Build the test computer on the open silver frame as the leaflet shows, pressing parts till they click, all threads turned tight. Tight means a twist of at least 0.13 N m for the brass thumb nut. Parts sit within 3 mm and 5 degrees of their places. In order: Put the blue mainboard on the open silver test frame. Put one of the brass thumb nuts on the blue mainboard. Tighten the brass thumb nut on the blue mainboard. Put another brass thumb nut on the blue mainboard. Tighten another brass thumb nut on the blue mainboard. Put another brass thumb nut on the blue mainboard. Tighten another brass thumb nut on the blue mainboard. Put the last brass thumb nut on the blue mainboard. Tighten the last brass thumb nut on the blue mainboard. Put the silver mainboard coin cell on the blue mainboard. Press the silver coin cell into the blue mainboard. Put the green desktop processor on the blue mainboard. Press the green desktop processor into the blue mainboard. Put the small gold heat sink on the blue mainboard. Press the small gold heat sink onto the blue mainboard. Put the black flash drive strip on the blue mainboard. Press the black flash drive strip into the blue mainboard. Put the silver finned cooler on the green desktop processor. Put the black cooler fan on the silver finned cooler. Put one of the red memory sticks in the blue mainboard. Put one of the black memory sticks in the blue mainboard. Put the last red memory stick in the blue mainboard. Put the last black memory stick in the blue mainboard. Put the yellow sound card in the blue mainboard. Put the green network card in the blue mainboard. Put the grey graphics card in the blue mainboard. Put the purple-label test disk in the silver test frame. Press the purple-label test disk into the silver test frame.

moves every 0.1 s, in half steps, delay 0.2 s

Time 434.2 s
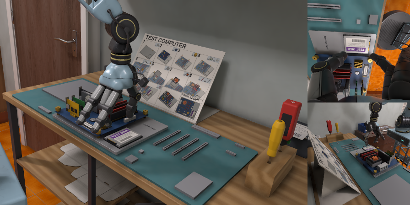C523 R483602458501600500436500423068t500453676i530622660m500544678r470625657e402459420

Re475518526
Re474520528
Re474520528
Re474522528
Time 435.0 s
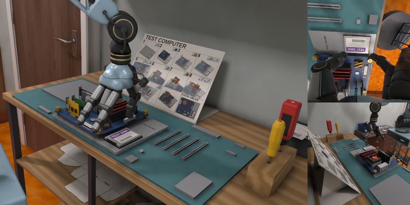C523 R483602458501600500436500424068t500453676i530622660m500544678r470625657e391468432

Re475530532
Re477532531
Re478534532
Re478536532
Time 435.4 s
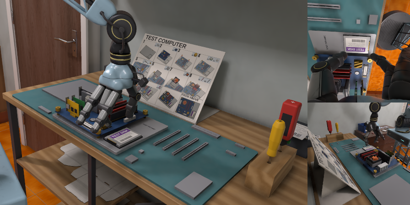C523 R483602458501600500436500424068t500453676i530622660m500544678r470625657e385474438

R500502500e479536533
Re479538533
Re481540532
Re481540532
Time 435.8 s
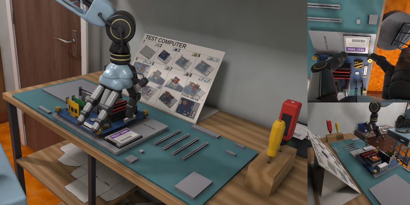C523 R483602458501600500436500423068t500453676i530622660m500544678r470625657e380481445

R501500499e481542532
Re484544532
Re484546532
Re485546531
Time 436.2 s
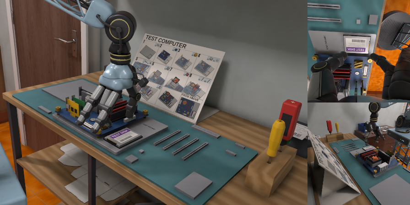C523 R483602458501600500436500424068t500453676i530622660m500544678r470625657e375490452

Re486546529
Re488548531
Re491550531
Re492552530
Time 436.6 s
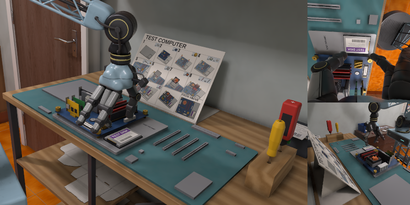C523 R483602458501600500436500424068t500453676i530622660m500544678r470625657e372500459

Re491552528
Re494552528
Re495552527
Re499554525
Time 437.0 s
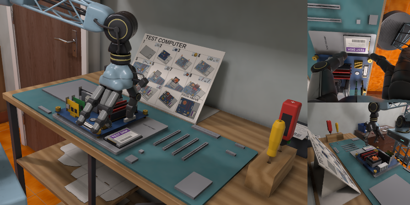C523 R483602458501600500436500424068t500453676i530622660m500544678r470625657e369511465

Re499556525
R479484504t500496499m500504500e479536507
R447462511t500493499m500507500e444510479
R420444515500498500500t500490500m500510500e422492455
